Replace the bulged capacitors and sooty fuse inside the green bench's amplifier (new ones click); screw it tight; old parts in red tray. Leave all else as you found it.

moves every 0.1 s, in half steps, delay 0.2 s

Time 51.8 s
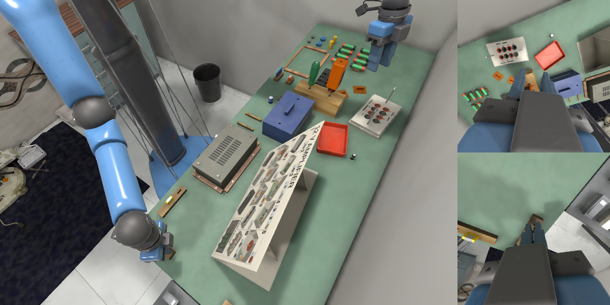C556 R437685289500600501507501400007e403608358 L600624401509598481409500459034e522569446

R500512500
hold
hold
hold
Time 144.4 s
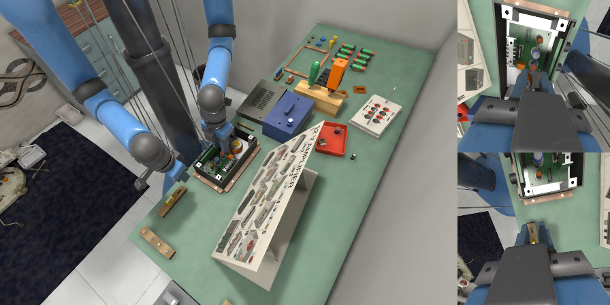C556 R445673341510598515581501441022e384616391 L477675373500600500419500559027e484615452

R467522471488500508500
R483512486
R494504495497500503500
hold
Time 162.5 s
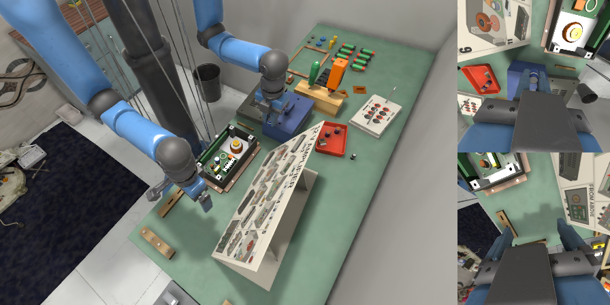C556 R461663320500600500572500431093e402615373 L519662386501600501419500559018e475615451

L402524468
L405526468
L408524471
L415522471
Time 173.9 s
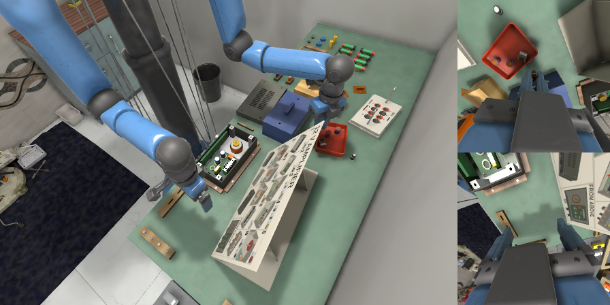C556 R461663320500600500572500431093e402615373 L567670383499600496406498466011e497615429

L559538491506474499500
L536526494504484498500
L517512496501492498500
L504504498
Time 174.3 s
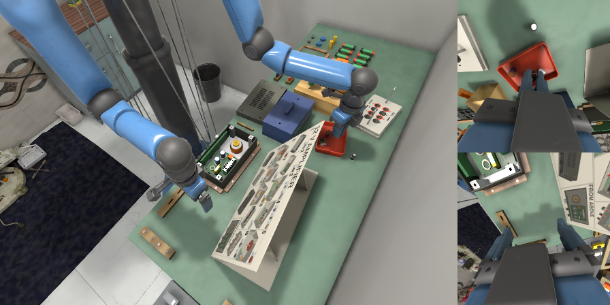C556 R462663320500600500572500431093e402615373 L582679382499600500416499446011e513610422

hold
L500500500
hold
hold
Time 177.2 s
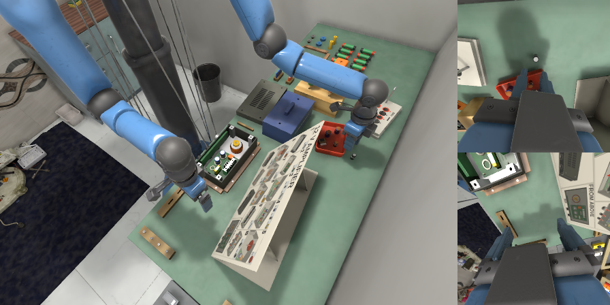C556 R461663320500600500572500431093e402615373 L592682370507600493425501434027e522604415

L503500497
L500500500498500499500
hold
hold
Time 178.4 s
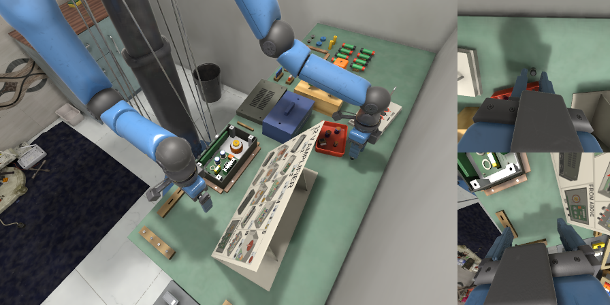C556 R461663320500600500572500431093e402615373 L595686366510599490428500430027e525601412

L500522500
L500512500
hold
hold
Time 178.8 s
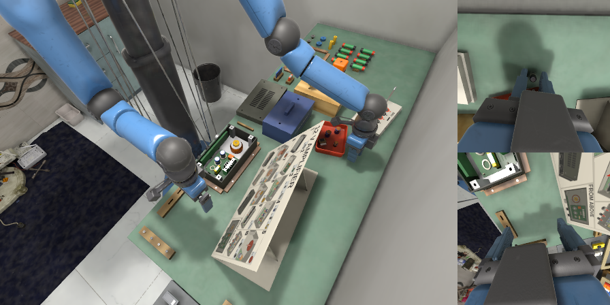C556 R462663320500600500572500431093e402615373 L595692366510599490428500430027e529599410

L499498502499500502472
hold
hold
L500500500
hold
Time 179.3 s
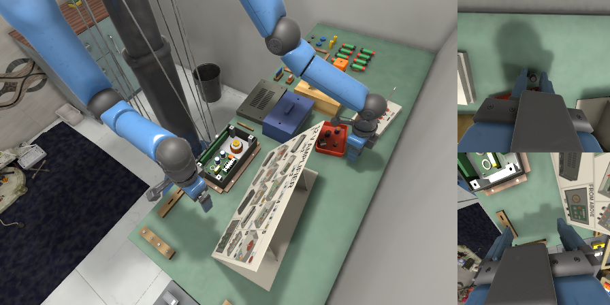C556 R461663320500600500572500431093e402615373 L595692366509599490428499430027e529598410

hold
hold
hold
L500488500
L499472502
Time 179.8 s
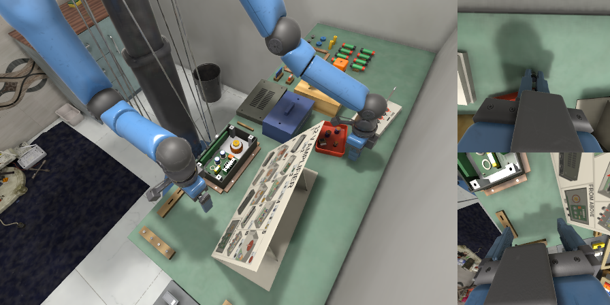C556 R461663320500600500572500431093e402615373 L595692366509599490428499430012e529598410

L497454503
L493442505500502500500
L473444514498508499500
L449454528497514500500
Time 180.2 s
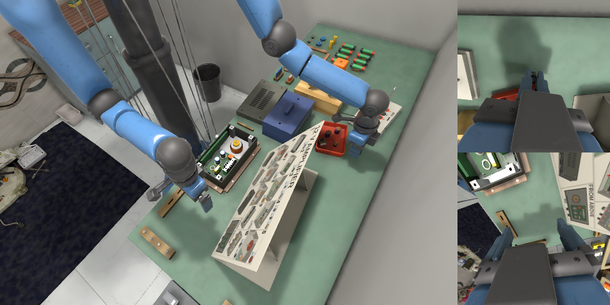C556 R462663320500600500572500431093e402615373 L595686366509599490428499430012e526601412

L427460538496520502500
L415464541494526501500
L407468538494528501500
L404470532494528501500
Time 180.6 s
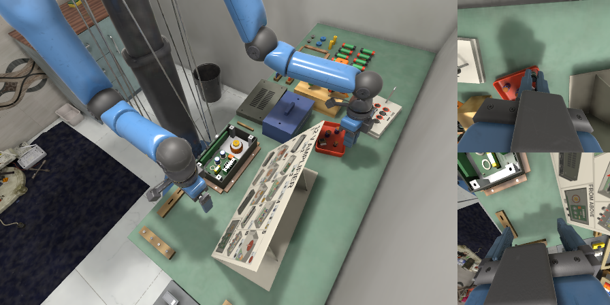C556 R462663320500600500572500431093e402615373 L583674372508599486420498440012e508612424

L402470525494530501500
L401472520496532502500
L397476511497534500500
L395480505496534499500
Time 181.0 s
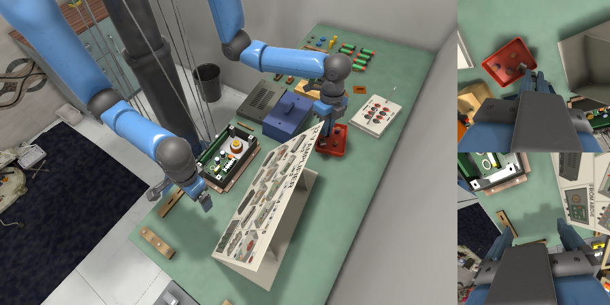C556 R461663320500600500572500431093e402615373 L565668378506598481410497456012e494615432

L394482496497534497500
L395484492498534499500
L396488485498536499500
L397494480498536499500
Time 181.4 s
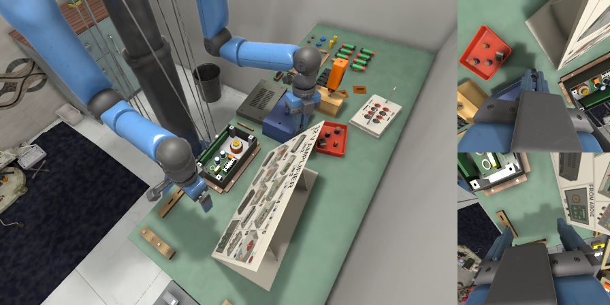C556 R461663320500600500572500431093e402615373 L542663379502597478402497480012e479616442

L398498476501534498500
L399502472501534498500
L399508469501534498500
L399512469501532498500
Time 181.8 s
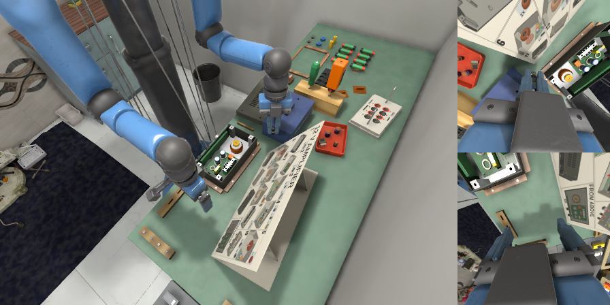C556 R461663320500600500572500431093e402615373 L520661376498598478400499506012e473615451

L399514469503532500500
L402518468504532498500
L403522467504530498500
L403526467506530499500
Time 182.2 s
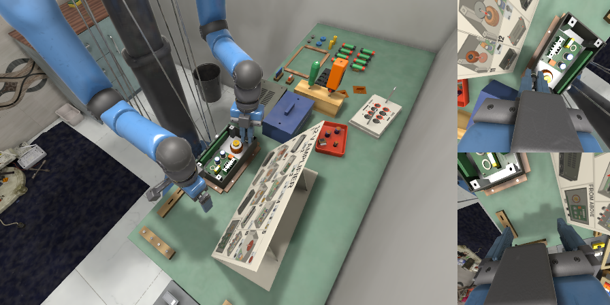C556 R461663320500600500572500431093e402615373 L498663369495598481405501530012e478614456

L406528472506528499500
L415526474504524501500
L436520481504518501500
L460512488502512501500
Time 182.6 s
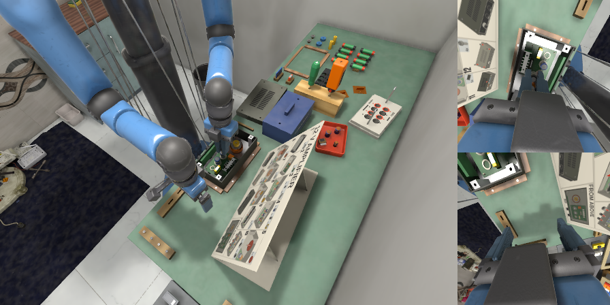C556 R461663320500600500572500431093e402615373 L477669363493599486414501551012e483616451

L482506493
L494502498502502501500
hold
L500500500500500500500
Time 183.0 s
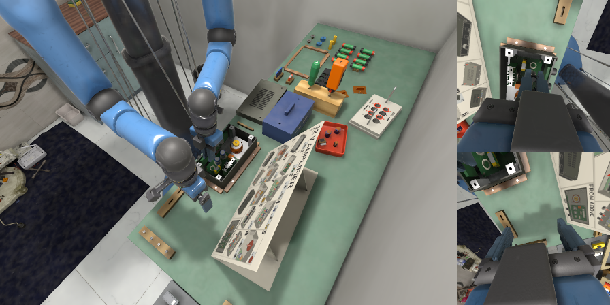C556 R461663320500600500572500431093e402615373 L468672360492599488419500559012e484616446

hold
hold
hold
L500510500
L500524500
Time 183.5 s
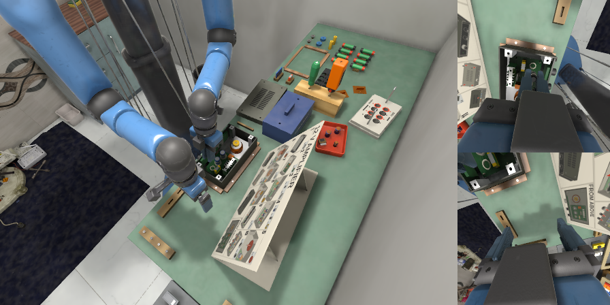C556 R461663320500600500572500431093e402615373 L468672360492599489419500559012e484616445

L500538500
L500546500
L500544500498500499500
L500536500
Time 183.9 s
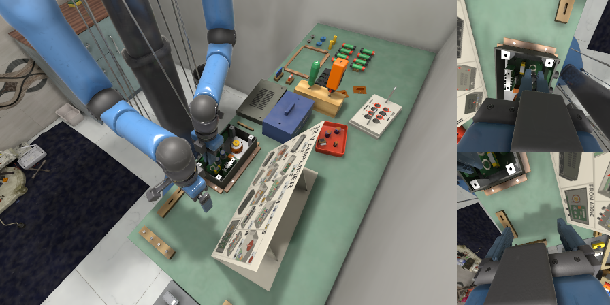C556 R461663320500600500572500431093e402615373 L468678360492599489419500559012e484616445

L500528500
L500522500
L500516500
L500514500
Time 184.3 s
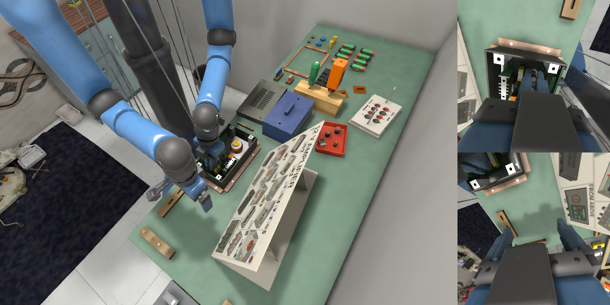C556 R461663320500600500572500431093e402615373 L468686360492599488419500559012e484616445

L500514500
L500518500
hold
hold
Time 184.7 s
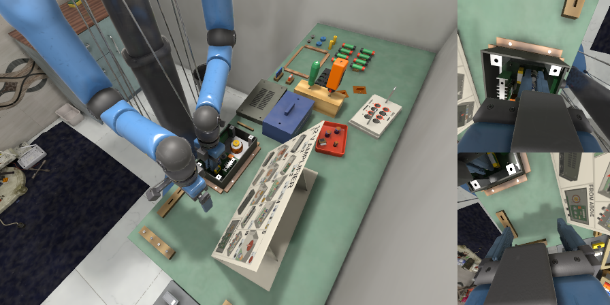C556 R461663321500600500572500431093e402615373 L468688360492599488419501559012e484616444

hold
L500512500
L500506500
L500502500
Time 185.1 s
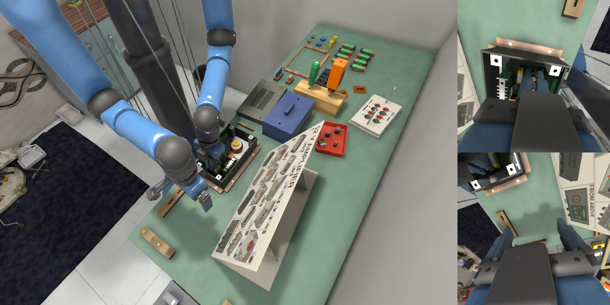C556 R461663321500600500572500431093e402615373 L468688360492599488419501559012e484616444

L500498500
L500496500
hold
hold
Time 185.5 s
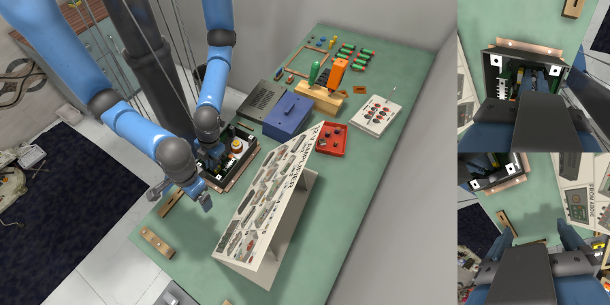C556 R461663320500600500572500431093e402615373 L468688360492599489419500559012e484616444

L500496500500500500510
L500496500500500500506
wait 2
R500500500
hold
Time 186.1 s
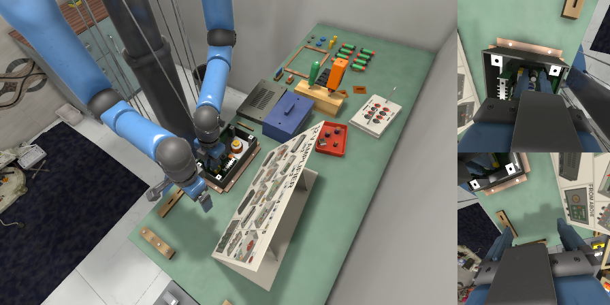C556 R461663320500600500572500431093e402615373 L468687360492599488419500559022e484616444

hold
hold
L500488500
L500472500
L500452500
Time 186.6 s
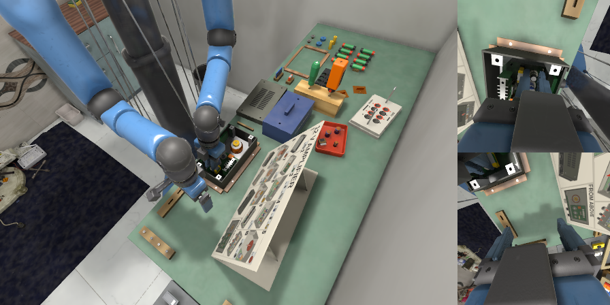C556 R462663320500600500572500431093e403615373 L468687360492599489419500559018e484616445

L502438501500500500540
L513434503500502500540
L526442506501504498540
L531460507503504500540
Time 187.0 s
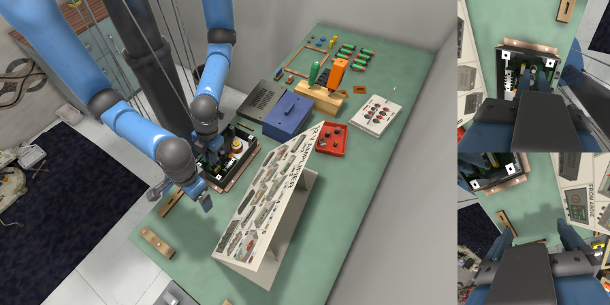C556 R461663320500600500572500431093e402615373 L468676360492599488419500559018e484616446

L527478504503502500540
L516492503501502498540
L504498501500500497540
L500500500500500500500
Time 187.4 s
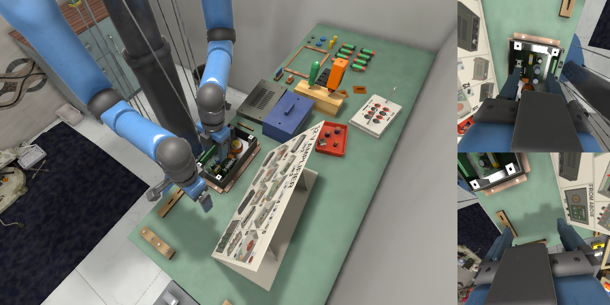C556 R462663320500600500572500431093e402615373 L474668361492599490421500561061e483616446

hold
L500500500500500500500
hold
hold
B498500504
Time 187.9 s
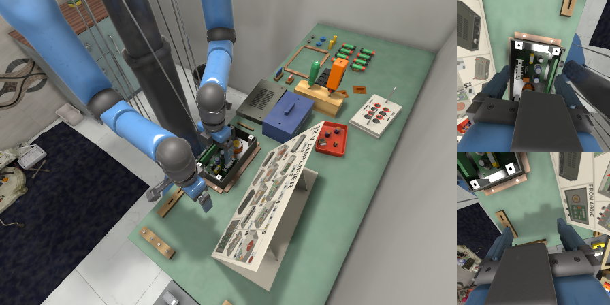C556 R461663320500600500572500431093e402615373 L474668361492599490421500561094e483616446

B492499515
B483497532
B475495547
B468493558
B464492565
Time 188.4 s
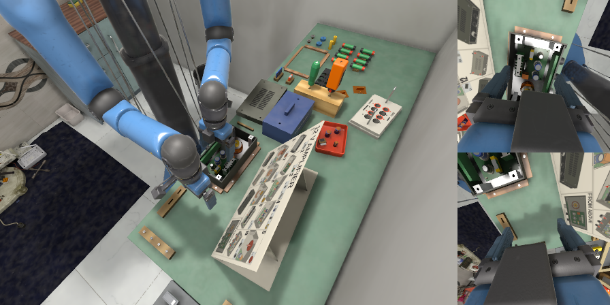C556 R465663324499600500576501434093e403615375 L476668365493599490418500557094e480616452

B463492568
B466493566
B470493560
B475494549
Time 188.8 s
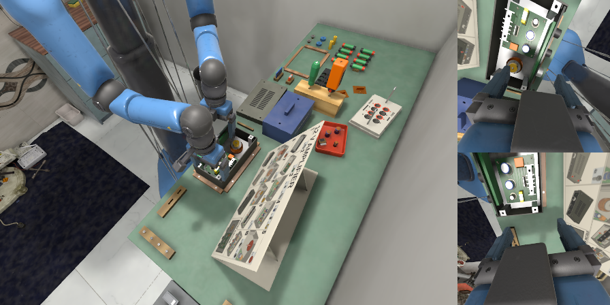C556 R473663345500600499587500450093e403615382 L476668388495599488409500541094e464616473

B482496535
B490499519
hold
hold
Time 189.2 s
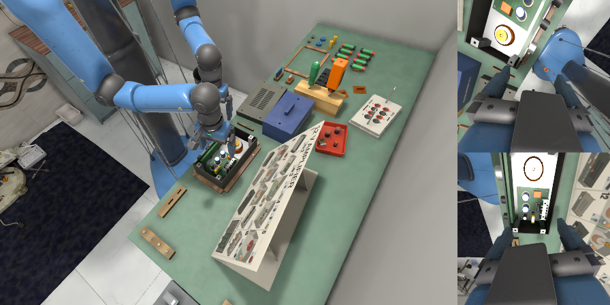C556 R477663362500600499593500464093e402615388 L473668404497599487403500526094e449616486

hold
hold
hold
hold
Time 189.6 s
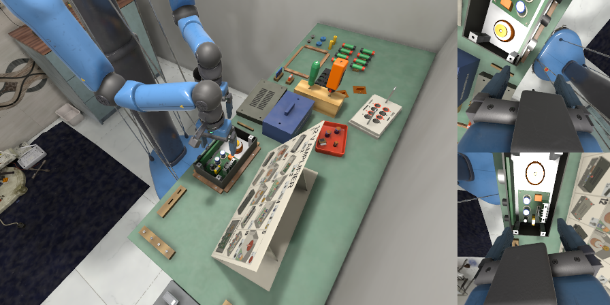C556 R478663363500600500594500465093e402615388 L474668405497599487403500525094e448616487

R503500514 L505496513
R511504530500502500500 L517494525
R521508554500506500500 L535492545499502498500
R531510576501508502500 L548492563499504498500
